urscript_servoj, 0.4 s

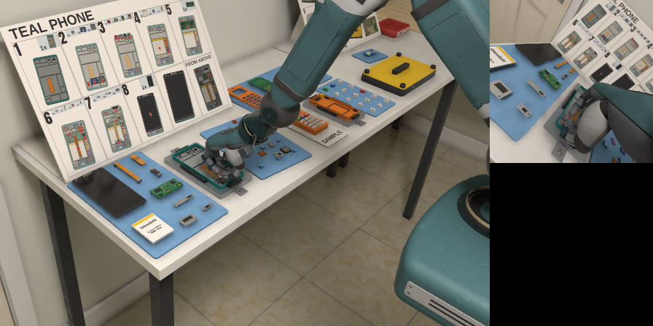R joints -6 39 118 -14 3, 584 75 835, 0 3 -100, 100 6 0, 1, tips 18 35 106, 19 57 107, 6 45 65. Torso joints 628. Base. Camera -9 740 1507, 51 -64 -58, -75 -66 7
servoj([-0.1108, 0.6730, 2.0648, -0.2413, 0.0588])
rq_move(252)
set_thumb([0.018, 0.035, 0.106])
set_index([0.019, 0.057, 0.107])
set_middle([0.006, 0.045, 0.065])
set_torso([0.628])
set_base([0.000, 0.000, 0.0000])

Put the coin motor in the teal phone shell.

servoj([-0.1134, 0.6869, 2.0641, -0.2558, 0.0623])
rq_move(255)
set_thumb([0.018, 0.038, 0.105])
set_index([0.019, 0.054, 0.106])
